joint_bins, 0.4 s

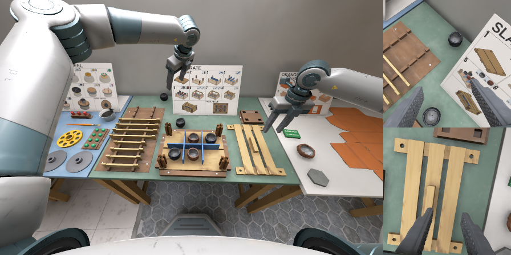R joints 89 66 -85 118 -89 93 -126, 511 -371 139, 0 0 -100, -3 -100 0, 50. L joints 110 12 -108 79 -93 87 -62, 747 83 239, 33 28 -90, 78 -62 9, 84. Torso joints 688. Base. Head 0 49. Camera 134 -2 586, 66 0 -75, 0 -100 0

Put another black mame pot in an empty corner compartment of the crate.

128 128 128 128 128 128 128 99 123 148 130 124 115 99 58 168 128 128 128 128 128 128
